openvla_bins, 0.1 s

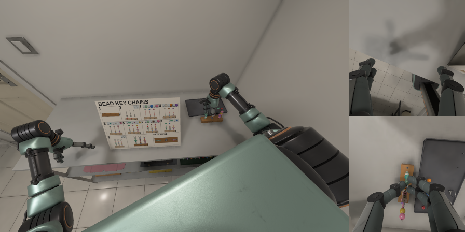R 216 -24 745, 0 58 81, -24 -79 57, 1, tips 0 -10 146, 12 10 147, -12 6 146. L -512 194 611, 0 58 81, 90 -36 26, 126, tips 0 75 145, 12 -74 147, -12 -74 147. Base. Camera 1486, 0 -58 -81

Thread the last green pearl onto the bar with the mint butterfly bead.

128 128 128 128 128 128 0 128 127 128 128 130 128 128 128 128 128 128 128 128 128 128 255 128 128 128 128 128 128 128 128 128 128 128 128
